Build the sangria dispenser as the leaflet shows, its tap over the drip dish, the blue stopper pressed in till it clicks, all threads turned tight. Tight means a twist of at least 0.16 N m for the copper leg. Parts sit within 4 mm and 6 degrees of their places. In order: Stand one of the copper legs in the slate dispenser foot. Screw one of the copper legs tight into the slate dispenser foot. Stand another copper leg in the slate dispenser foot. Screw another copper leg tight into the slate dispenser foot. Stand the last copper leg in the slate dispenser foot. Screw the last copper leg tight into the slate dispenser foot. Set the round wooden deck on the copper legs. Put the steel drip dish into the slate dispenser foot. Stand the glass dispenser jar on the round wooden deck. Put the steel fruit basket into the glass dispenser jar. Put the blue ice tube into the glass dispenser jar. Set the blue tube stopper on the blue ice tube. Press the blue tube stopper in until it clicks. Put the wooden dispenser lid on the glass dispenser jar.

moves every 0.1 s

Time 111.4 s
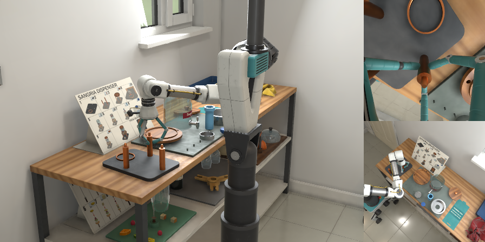C519 R465703736500600500533499594020t500484666i514508666m486508666e555644750

Ri501500500m499500500
Rt500499500i501501500m499501500
Rt500499499i501501500m498501500
Rt500498499i502502500m498502500
Rt500496500i504503500m496503500
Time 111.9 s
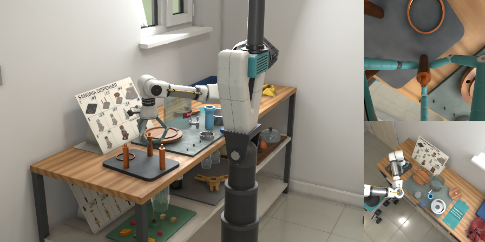C519 R465703736500600500533500595027t500480666i517509667m483510667e555644750

Rt500496501
hold
Rt500499501i501501501m499500501
R500498498500488500500
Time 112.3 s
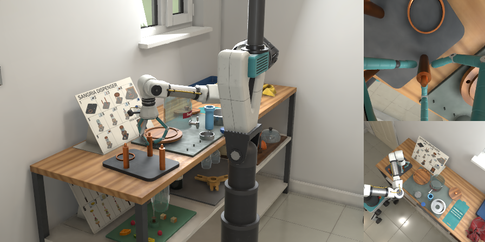C519 R465703736500600500532500595034t500477667i520512667m480512667e555644750

R500498498500466500500e501487510
R500498499500446500500
R500498500500434500500
R501499499500430500500
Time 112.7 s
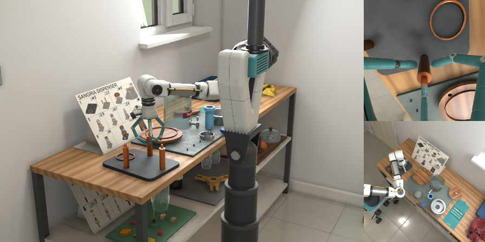C519 R465703736500600500474500597034t500477667i520512668m480511668e554640753

R501499499500429500500
R501499498500428500500
R500499498500428500500e500480511
R500499499500428500500
